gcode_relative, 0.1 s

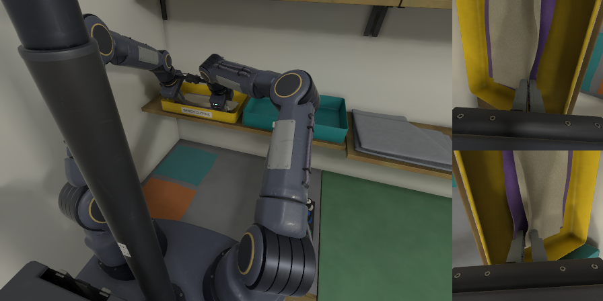R 631 89 374, 52 0 -85, 85 0 52, 10. L 632 283 376, 52 -1 -85, -85 0 -52, 2. Base. Camera -167 -180 819, 74 24 -62, 32 -95 1

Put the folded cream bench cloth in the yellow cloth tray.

T1 G91 G1 X-0.3 Y0.0 Z-0.7 A-0.1 B0.2 C0.0 S5.0
T2 G91 G1 X-0.4 Y-0.8 Z-0.8 A0.0 B0.0 C0.0 S0.0
